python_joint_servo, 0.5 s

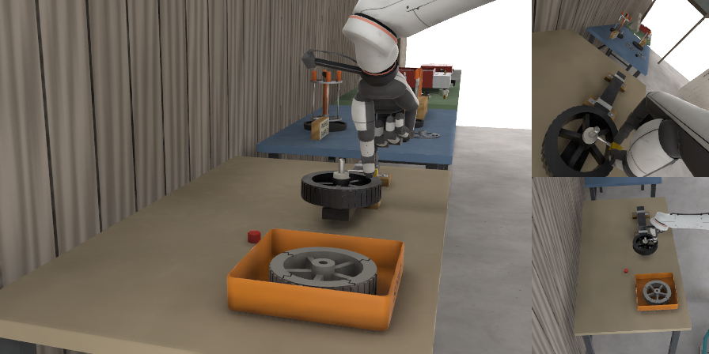R joints 13 38 72 -58 68 61, 744 -276 122, -1 0 -100, 24 -97 0, 1, tips 22 50 176, 23 81 178, 9 63 92, -14 60 81, -31 59 74. Torso joints 491. Camera 269 808 382, 54 -81 -24, -83 -55 0
arm.servo_j([0.233, 0.666, 1.250, -1.014, 1.194, 1.070])
arm.gripper.move(0.001)
arm.move_thumb(0.022, 0.050, 0.176)
arm.move_index(0.023, 0.081, 0.178)
arm.move_middle(0.009, 0.063, 0.092)
arm.move_ring(-0.014, 0.060, 0.081)
arm.move_little(-0.031, 0.059, 0.074)
torso.move(0.491)

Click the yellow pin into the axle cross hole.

arm.servo_j([0.230, 0.676, 1.239, -1.017, 1.188, 1.081])
arm.gripper.move(0.000)
arm.move_thumb(0.022, 0.056, 0.175)
arm.move_index(0.024, 0.076, 0.176)
arm.move_ring(-0.015, 0.060, 0.081)
arm.move_little(-0.030, 0.058, 0.074)
